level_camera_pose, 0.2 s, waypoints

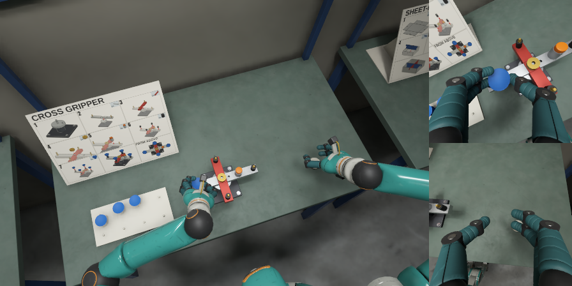R 332 937 387, -26 78 56, 91 0 42, 36, tips 0 -27 146, 12 26 146, -12 26 147. L -43 963 295, -4 74 67, 97 19 -15, 25, tips 0 21 145, 12 -19 146, -12 -22 146. Base. Camera 1108, 1 91 41, 100 -1 0
R583734347474578556591500542036t500500500i500500500m500500500 L489741324496574567597519485025t500500500i500500500m500500500 B500500500

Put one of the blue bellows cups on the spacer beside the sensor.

R583734347474578556591500542037i500501500 L513740333509574567592519467024t500499500m500501500
